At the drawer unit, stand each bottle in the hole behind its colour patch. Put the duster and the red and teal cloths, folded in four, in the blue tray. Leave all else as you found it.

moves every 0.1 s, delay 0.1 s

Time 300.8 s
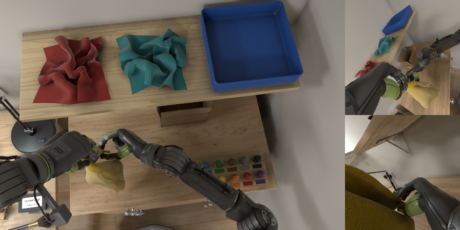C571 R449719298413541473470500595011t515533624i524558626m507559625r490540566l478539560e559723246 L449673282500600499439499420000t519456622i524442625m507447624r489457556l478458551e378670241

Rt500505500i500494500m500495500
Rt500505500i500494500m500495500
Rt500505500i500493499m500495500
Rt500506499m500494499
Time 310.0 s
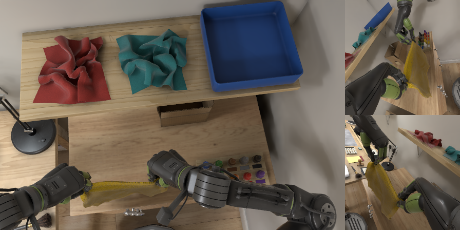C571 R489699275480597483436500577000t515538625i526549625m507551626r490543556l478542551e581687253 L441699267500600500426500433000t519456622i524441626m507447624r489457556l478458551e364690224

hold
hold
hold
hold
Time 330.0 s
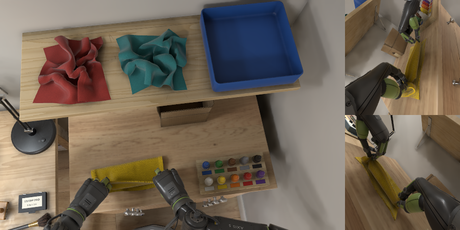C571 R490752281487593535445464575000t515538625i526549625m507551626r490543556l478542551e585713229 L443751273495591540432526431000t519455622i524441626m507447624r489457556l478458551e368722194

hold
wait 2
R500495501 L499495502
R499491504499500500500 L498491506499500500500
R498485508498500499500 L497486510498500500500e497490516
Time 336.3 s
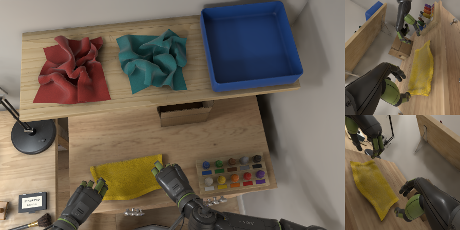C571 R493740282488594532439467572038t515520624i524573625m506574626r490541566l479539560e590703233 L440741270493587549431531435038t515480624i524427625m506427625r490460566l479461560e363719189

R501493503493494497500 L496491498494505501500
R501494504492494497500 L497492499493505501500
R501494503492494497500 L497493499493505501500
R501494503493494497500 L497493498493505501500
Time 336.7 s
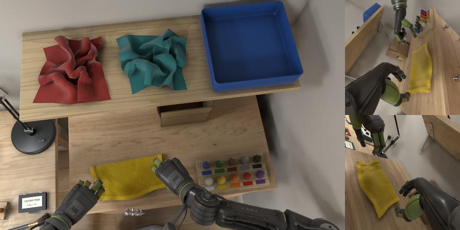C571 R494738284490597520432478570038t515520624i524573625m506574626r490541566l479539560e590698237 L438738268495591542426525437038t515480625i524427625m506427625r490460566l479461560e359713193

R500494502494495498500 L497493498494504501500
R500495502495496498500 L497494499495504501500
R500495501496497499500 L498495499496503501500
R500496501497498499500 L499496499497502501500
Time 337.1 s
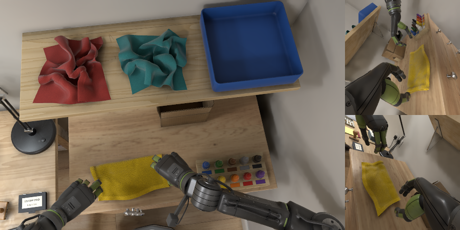C571 R494736285492599510426487566038t515520624i524573625m506574626r490541566l479539560e589695241 L437736268496594533422518441038t515480624i524427625m506427625r490460566l479461560e357708197

hold
R500499499499499500500
R500499499500499500500
hold
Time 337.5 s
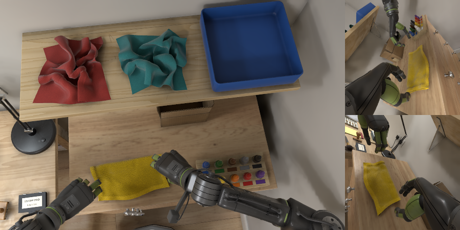C571 R494735285492599507424490564038t515520624i524573625m506574626r490541566l479539560e589694242 L437735268496595531420515442038t515480624i524427625m506427625r490460566l479461560e357706199

hold
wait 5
R498499500500499500500t500498500i500502500m500502500 L502499500499501500500t500502500i500498500m500498500
R497500501499497500500 L504499500499502501500
R495501503499494499500 L507499501499503501500
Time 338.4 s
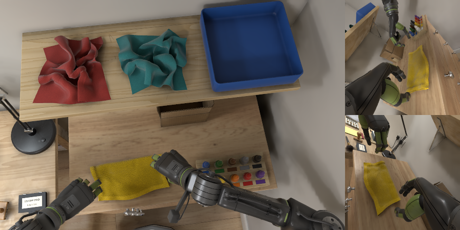C571 R494735285493599507423490564039t515520624i524574625m506574626r490541566l479539560e589694242 L437735268496595530420515442039t515480624i524426625m506427625r490460566l479461560e357706199

R492501504499492499500 L510500501499504501500
R490501505498490499500 L512500501498504502500
R488501506497489499500 L514500502498505503500
R487502507497488499500 L516501502498506503500
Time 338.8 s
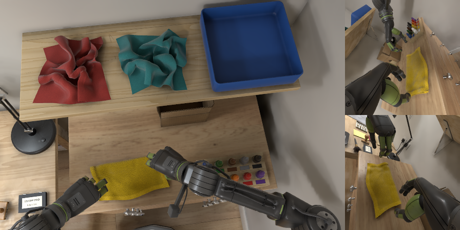C571 R491736287493600504417492554042t515518624i524575625m506575626r490541566l479539560e586695246 L441735268495596528417512446042t515482624i524425625m506425625r490460566l479461560e360707204

R486502508497487499500 L517501502498506502500
R486502508497486499500 L517500502498506502500
R486502507497486499500 L517501502498506503500
R486502507498487499500 L517501502497506503500
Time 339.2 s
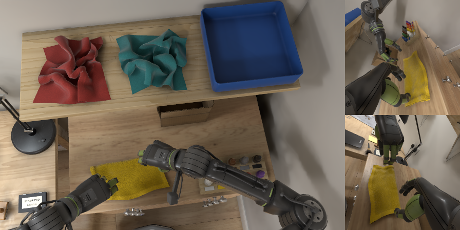C571 R485737291495600498407496538042t515518624i524575625m506575626r490541566l479539560e579696252 L448736270494596526412507453042t515482624i524425625m506425625r490460566l479461560e365708212

R486502508498487499500 L516501502497506502500
R486502507497487499500 L516503503498506502500
R486502507497487499500 L516505503498506502500
R484503506498486499500 L515508503498506501500
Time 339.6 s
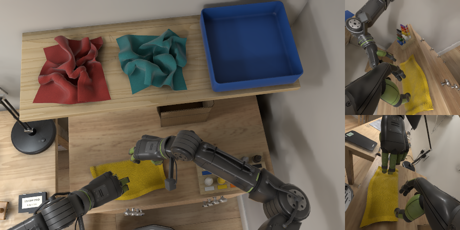C571 R479739294497600493402498519042t515518624i524575625m506575626r490541566l479539560e570698258 L455737271492597523408501461042t515482624i524425625m506425625r490460566l479461560e371709219

R483504505499486499500 L514510503499505500500
R482507502499487499500 L514512503499504499500
R481508500500487500500 L513513503499504499500
R480509498500487500500e474501510 L511515503499504499500
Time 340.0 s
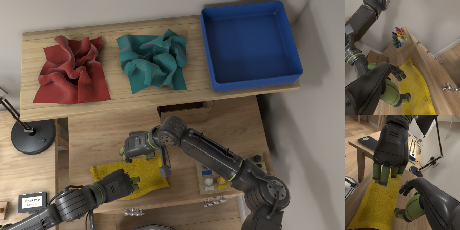C571 R472741297500599489400500498042t515518624i524575625m506575626r490541566l479539560e558699264 L462742273493598521405500469042t515482624i524425625m506425625r490460566l479461560e377710223

R480510498500487500500 L510516503499504499500
R481512498501488500500 L506517503
R485514498501490500500 L503516502
R491516497 L502513501
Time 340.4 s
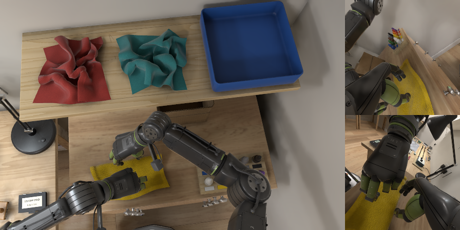C571 R464746296502599490402500478042t515518624i524575625m506575626r490541566l479539560e547700268 L466749275495598519404500474042t515482624i524425625m506425625r490460566l479461560e380713224

R495518496500498500500 L501511501
R498515496 L501507501
R499509497 L500505500
R500503498
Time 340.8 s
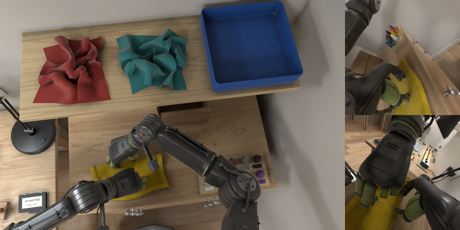C571 R461754295503599490404500473042t515518624i524575625m506575626r490541566l479539560e543703267 L467755276495598519404500474042t515482624i524425625m506425625r490460566l479461560e381715223

hold
R500499499
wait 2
R500501498 L500501500
R500504498 L500504500
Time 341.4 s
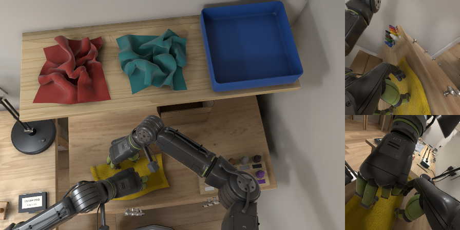C571 R461755295503599490404500473042t515518624i524575625m506575626r490541566l479539560e543704267 L466755276495598520404500474042t515482624i524425625m506425625r490460566l479461560e381715223

R500506498 L500505499
R500505498 L500504500
R500504498 L500504500
R500504499 L500504500
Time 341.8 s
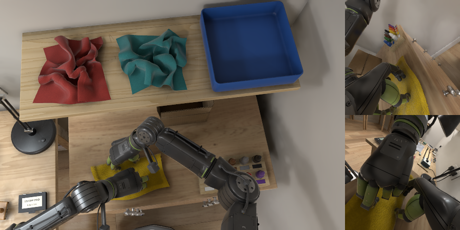C571 R461757295503599490404500473042t515518624i523575625m506575625r490541566l479539560e543705266 L466757276495598520404500474042t515482624i524425625m506425625r490460566l479461560e382716223

R501503499
hold
L499502500500500501500
Rm500502501
Ri501501501 L499503499
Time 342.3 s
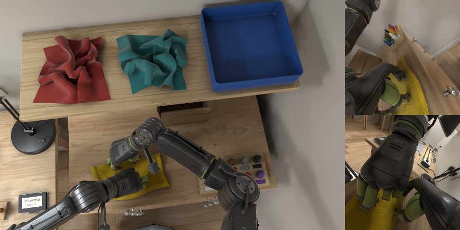C571 R461757295502599490404499473041t515518624i523575625m506574625r490541566l479539560e543705266 L467758276495598520404501474042t515482624i524425625m506425625r490460566l479461560e382716223

hold
Rt499500501m500502501
Ri500501500
hold
Rt499500500m500503501 Lt501499500
Rt499507500i500494500m500496501 Lt500494500i500504500m500505500
hold
Rt500507499i500494499m500495500 Li500505500m500505500
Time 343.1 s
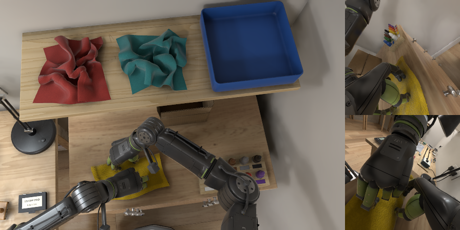C571 R461757295502599490404499473036t515521625i524572626m506573626r490541566l479539560e543705266 L467758276495598520404501474038t515480625i524426625m506428625r490460566l479461560e382716223

Rt500507499i500493499m500494499 L499502499t500495500i500505500m500505500
R501503499i500494500m500494500 Lt500495500m500505500
L499503499t501495500i500505500m500506500
Rt500504500i500495500m500496500 Lt501495500i500505500m500506500
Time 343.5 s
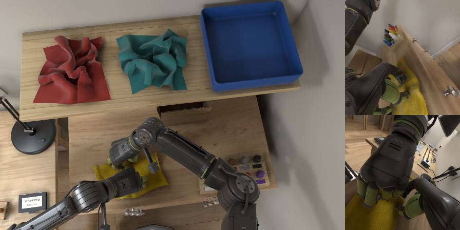C571 R461757295502599490404499473023t515527624i524565625m507567625r490541566l479539560e543705266 L467758276495598520404501474027t514474625i523430625m506434626r490460566l479461560e382716223

Rt500504500i500494500m500495500 Lt501495500i500505500m500506500
Rt500505500i500494500 Lt500495500i500505500m500506500
Rt499506500i500494500m500496501 Lt500495500i500505500m500506499
Ri499493499m500495500 Lt500494500i500505500m500507499
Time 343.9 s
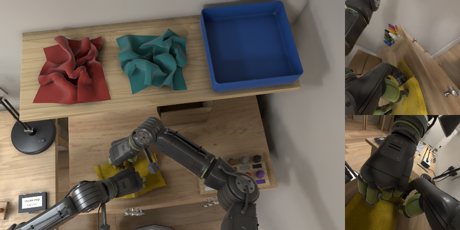C571 R461757295502599490404499473016t516530625i524560626m507562625r490541566l479539560e543705266 L467758277495598520404501474017t514470625i523436625m506440626r490460566l479461560e382716223

Rt499507499i499493499m500495500 Lt501494499i500505500m500507499
Ri499493499m499494500 Lt501493499i500505500
Rt500503499i500493500m499494500 Lt501493499i500506500m500507499
Ri500493499m500494500 Lt501498500i500506500m500507499
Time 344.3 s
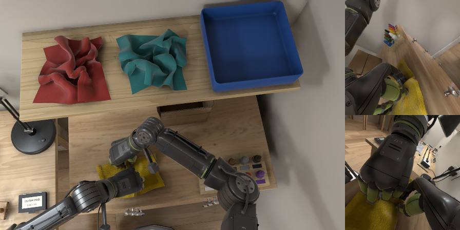C571 R460757294502599490404499473010t515531625i524555626m506558626r490541566l479539560e543705266 L467757277495598520404501474009t514467625i523440626m506444626r490460566l479461560e382716223

Rt500510497i499495498m500497498 Lt501496499i500502499m500503498
Rt501522493i497491496m499492495r500500498l500501498 L498503498t502484495i499508497m499508495r500500499l500500499
Rt503532488i496487494m499488493r500500497l500500497 Lt503472490i498513495m498513493r500500497l500500497
Rt503534486i495485493m499486493l501500497 L499503498t505466485i497516494m498517491l501500497
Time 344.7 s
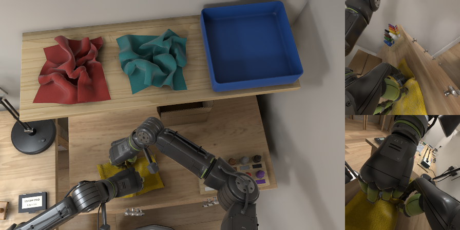C571 R460757294502599490404499473006t515533625i524552626m506555625r490541564l479539559e543705266 L467757277495598520404501474006t514465625i524444625m507446626r490460565l478461559e382716223

Rr500500497l501500497 Lr500500497
Ri496484493r500500497 L499503498r500500497l501499498
Rl500500498 Ll501500498
Rr499500497l500500498 Lr500500497l500500498
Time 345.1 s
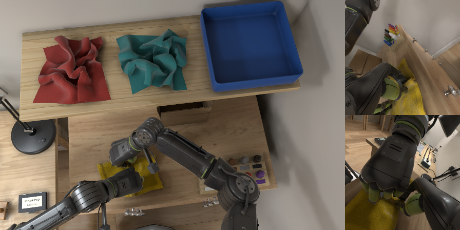C571 R461757294502599490404500473004t514534625i518552625m507553624r491540561l479539555e543705266 L467757277495598520404501474003t514463624i524446625m506446626r490460561l479460556e382716223

Rt505533486i502484493l500500498 L499504498l500500498
Rr500501497l500501498 Lm498518491r500499497l500500498
Ll500499498
Rl500501499 Lr500499498l500499498
R501502501r499501499l500501499 Lt505468486i497514494
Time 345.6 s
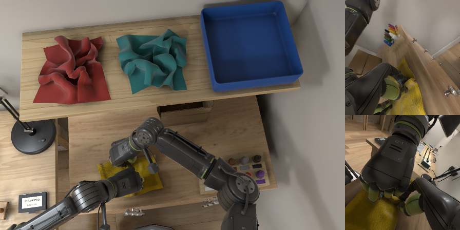C571 R461757294502599490404500473004t513534625i518552625m507553624r490541557l479540552e543705266 L467757277495598521404501474002t514463625i524446625m508446627r490459558l479460553e382716223

L499503498r500499499l500499499
Rt505533485r500501499l500501499 Ll500499499
R501503501r500502499 L499504497t504468485m496518490r500499499
Lr499499499
Lr499499499
hold
Lr500499500
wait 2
R501500500 L499501497
R501497500501501501500 L499498497499500501500
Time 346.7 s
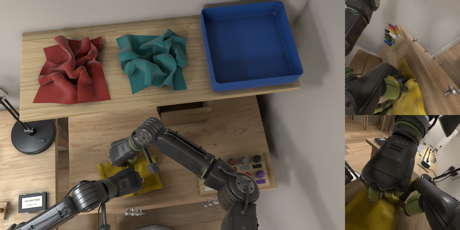C571 R461757294503599490404500473004t513534625i518552625m507553624r490543556l478542551e543705266 L467757277495598521404501474002t515463625i525446625m508446627r490457556l478458551e382716223

R501493500 L499494496499501502500
R501488498500501502500 L500488495500501503500
R500482497500501503500 L500483495500501503500
R500479496501501504500 L500480495500501503500
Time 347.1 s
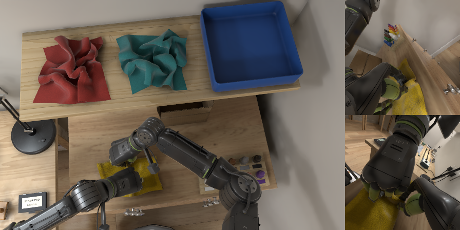C571 R461755294501599490403498474004t513534625i518552625m507553624r490543556l478542551e544705266 L466755276492598520403498474002t515463625i525446625m508446627r490457556l478458551e382715224

R499477496501501504500 L499478494500501504500
R499478495501501504500 L498478493500501504500
R498478495501501504500 L497478494500501504500
R497477495500501504500 L497479494500501504500
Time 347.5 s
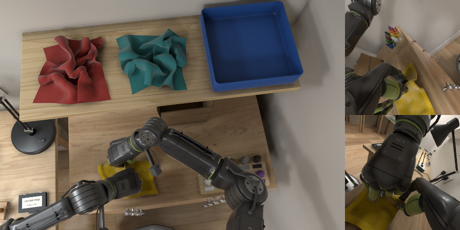C571 R460746292495599491403493475004t513534625i518552625m507553624r490543556l478542551e548703266 L465746275488597521403493476002t515463625i525446625m508446627r490457556l478458551e382710227

R496477495500502504500 L496479494500501504500
R496478495501502504500 L494479494500501504500
R494478495501501504500 L493479494500501504500
R492479495500501504500 L491480495500501504500
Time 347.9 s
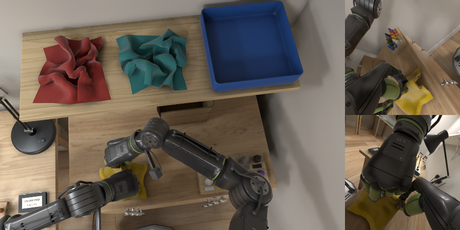C571 R458737290489599492403487477003t513534625i518552625m507554624r490543556l478542551e550702266 L463737273482596521403487477002t515463625i525446625m508446627r490457556l478458551e381705231

R491481496500501504500 L490481496500501504500
R491483496501501504500e498495503 L491483496500500504500
R492486496m498487493e498494503 L493486496500500503500
R494488497500501502500 L494488497500501503500
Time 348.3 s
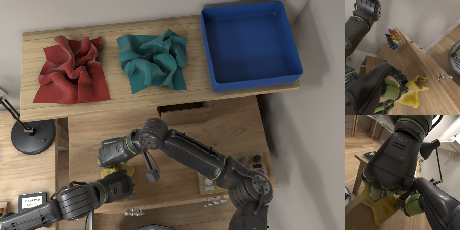C571 R454729289483598492404482478003t513534625i518552625m507554625r490543556l478542551e550700267 L459730271477595522404482478002t515463625i525447625m508446627r490457556l478458551e380700233

R496491498500500502500 L495491498
R497494499 L497495498
hold
hold
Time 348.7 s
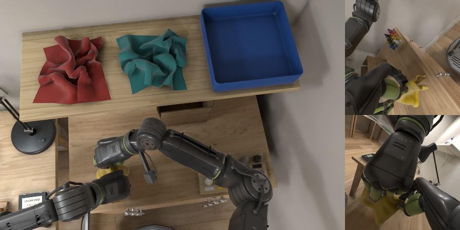C571 R452726288481598493404480479003t513534625i518552625m507554625r490543556l478542551e549699267 L457726271475594522404479479002t515463625i525447625m508447627r490457556l478458551e379698233

L500498499
hold
hold
hold
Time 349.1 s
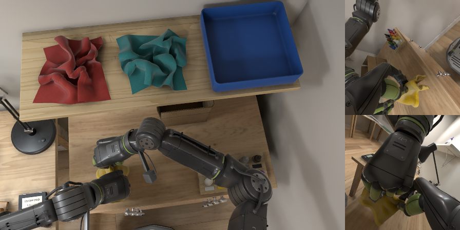C571 R452725288481598492404480479003t513534625i518552625m507554625r490543556l478542551e549699268 L457726271475594522404479479002t515463625i525447625m508447627r490457556l478458551e379697234

hold
hold
hold
hold
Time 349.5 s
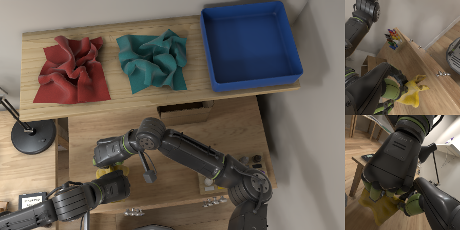C571 R452725288481598492404480479003t513534625i518552625m507554625r490543556l478542551e549699268 L457726271475594522404479479002t515463625i525447625m508447627r490457556l478458551e379697234

hold
hold
hold
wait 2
R498500499500501503500 L498500498500500501500
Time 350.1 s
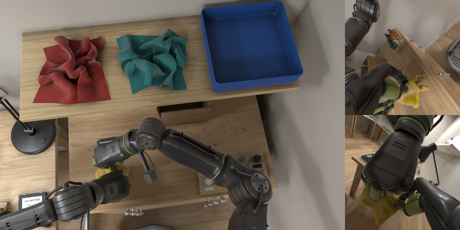C571 R452725288481598492404480479003t513534625i518552625m507554625r490543556l478542551e549699268 L457726271475594522404479479002t515463625i525447625m508447627r490457556l478458551e379697234

R496500499499501506500 L495501498501500502500
R493501499498500509500 L491502498501500503500
R490503499498500512500 L488502498501500504500
R487504499497501515500 L486503498502501504500
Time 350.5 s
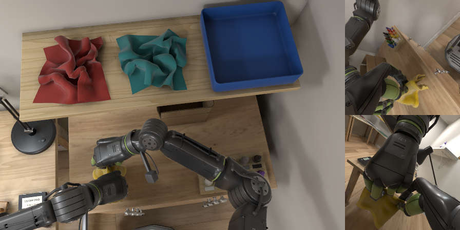C571 R450726288471595490407470480003t513535625i518553626m507554625r490543556l478542551e550702266 L454727271472593522405476479001t515463625i525447625m508447627r490457556l478458551e378697233

R486504499497501517500i502483493 L485503498502501505500
R487504498497501516500 L486503498502500505500
R489504498498501513500 L488502498502500504500
R493502499498501509500 L491501498
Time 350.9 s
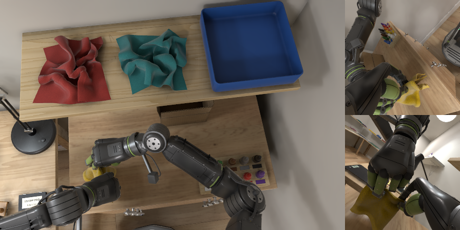C571 R443728288450586487416449483003t513535624i518553626m507554625r490543556l478542551e548711261 L448728270466590525407471479001t515463625i525447625m508447627r490457556l478458551e374696231

R496501499499501506500t505532486 L495501498500500502500
R500502499 L501502499
R504503500 L505503500
R509506502i501482492 L509506501
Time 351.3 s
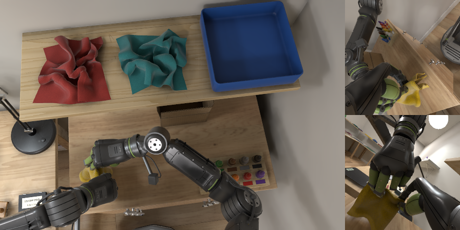C571 R442729288444582486420442485003t513536624i518553626m507555625r490543556l478542551e547716258 L446730270464590526407469479001t515463625i525447625m508447627r490457556l478458551e373696230

R513509503 L513508502
R517510503 L517510503
R521510503m498485492 L521510504
R524510504 L524509504
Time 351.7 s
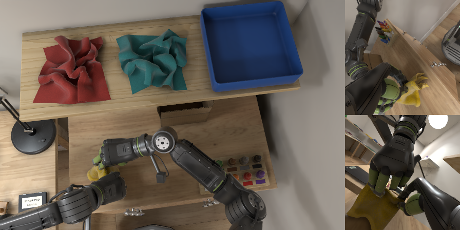C571 R448733289444582487420442485003t514536624i521553626m507555626r490543556l478542551e550717256 L452734272463590526408468479001t515463625i525447625m508447627r490457556l478458551e378698232

R526509505500499500500e514499496 L526508504
R526508505t504532486 L527508505
R525507504 L526507505
R524506504 L524506504
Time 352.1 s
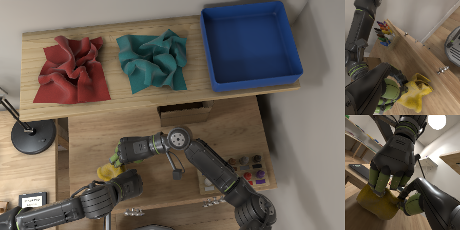C571 R459737292444582486420442484003t515536625i521553626m509555626r490543556l478542551e556717253 L464738274463589526408468479001t515463625i525447625m508447627r490457556l478458551e387701237

R522506504 L522506504
R517505503 L518505503
R514505502 L514504502
R509503502 L509502501
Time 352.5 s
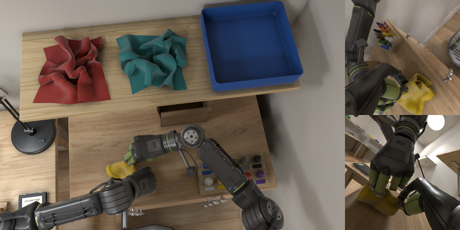C571 R468740294444582486420442484003t515536625i521553626m509555626r490543556l478542551e561717251 L473741276463589526408468479001t515463625i525447625m508447627r490457556l478458551e396703240

R506501501 L505501500
L503500499
hold
hold
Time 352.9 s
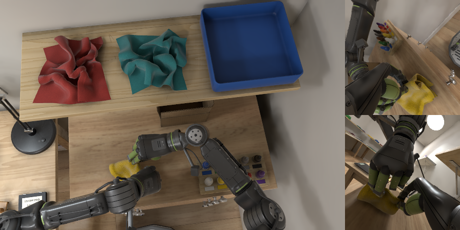C571 R471741295444582486420442484003t515536625i521553626m509555626r490543556l478542551e562717250 L475742277463589526408468479001t515463625i525447625m508447627r490457556l478458551e399703241

hold
hold
hold
R498499498
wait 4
R502500500 L501500499
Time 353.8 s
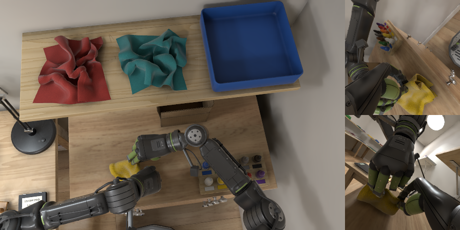C571 R470741294444582486420442484003t515536625i521553626m509555626r490543556l478542551e562717250 L475742277463589526408468479001t515463625i525447625m508447627r490457556l478458551e399703241

R504501500500500499500 L504501500
R507503501500500498500 L508503501
R510504501500500497500 L511504501
R514506502501500496500 L514506501
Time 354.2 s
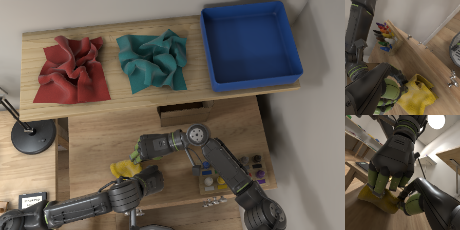C571 R473742295446583486419444484003t515536625i521553626m509555626r490543556l478542551e563717250 L478743278463589526408468479001t515463625i525447625m508447627r490457556l478458551e401704242

R516508502501500495500 L516508502500500499500
R516509502500500495500 L517509502
R517510503500500495500i498482492 L517510502
R516510503501500496500t504533485e505494501 L516510503
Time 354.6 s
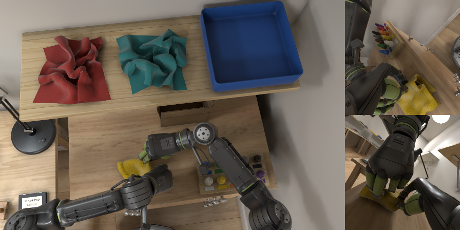C571 R480747296451586486415450484003t515536625i521552626m509555626r490543556l478542551e565715249 L485747279464590526407469479001t515463625i525447625m508447627r490457556l478458551e407705242

R514509502501500496500 L515509502501501499500
R511507502501500496500 L513508501e511499502
R508506501 L509507501e508496504
R506504500500500498500 L506503500e506494504
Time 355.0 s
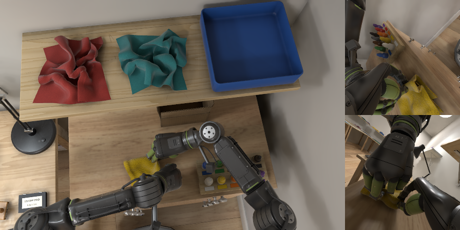C571 R486751298456589487412455483003t515535625i521552626m509554626r490543556l478542551e568713249 L491752281465590526407469479001t515463625i525447625m508447627r490457556l478458551e413706243

R504502500500500498500 L503501499e503493504
R501501499 L501500499
hold
hold
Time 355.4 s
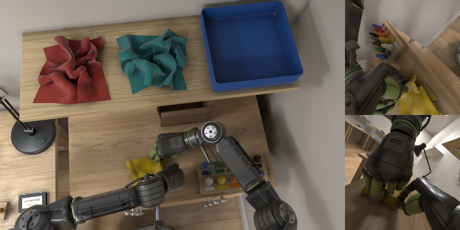C571 R488752298458590487412456483003t515535625i521552626m509554626r490543556l478542551e568713249 L493753281465590527407470479001t515463625i525447625m508447627r490457556l478458551e415704244

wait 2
Rt504532485i498484493
Rt502522491i499489496m497492495r500499502l500499501 Lt502479491i497506497m497509494r500501502l500501501
Rt501502498i503506500m497507500r500498506l501499503 Lt501499498i499492500m499493498r500501504l501501503
Rt501488500i504517500m498516501r500496507l501498507 L500499499t500514500i501482501m499486499r500503507l501503506
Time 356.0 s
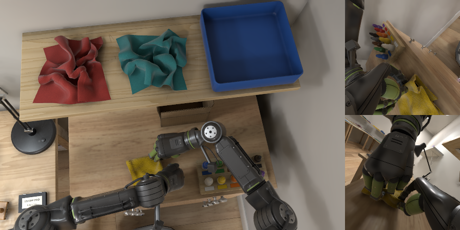C571 R488752298458590487412456483004t514535625i520553626m508555625r490543557l478541551e568713249 L493752281465590527407470479002t514463625i524446625m507446626r490458557l478459552e415704244

Rt501485500i503520499m498517500r500498507l500499504 Lt501517500i500483500m500484499r500502507l501502507
Rt500485500i501516499m499513499 Lt500515500i499488500m499486500r500501505
Rt500494500i500506500m500504500r500500502l500500502 Lt500506500i499496500m500494500l500500502
R499498499t500499500r500500501 Lt500501500r500500502l500500501
